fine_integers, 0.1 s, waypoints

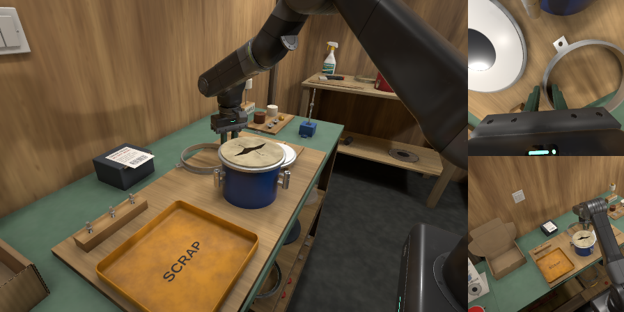R 692 -206 841, 0 0 -100, 44 90 0, 24. Base. Camera 269 395 1230, 48 -72 -49, -82 -57 2
69197,-20627,84107,-7131,-30572,6,2429,0,0,0

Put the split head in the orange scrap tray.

69197,-20627,86107,-7115,-30584,28,1929,-2,-4,0
